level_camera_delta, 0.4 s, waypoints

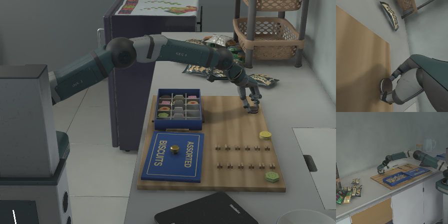R 302 747 1561, 26 93 -25, 70 0 71, 20, tips 15 22 126, 15 70 127, 7 43 74. Base. Camera 783, 0 44 90, 100 1 0

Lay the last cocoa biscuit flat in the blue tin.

R495468498501499500485t501501498i501497499m500500496 B500500501
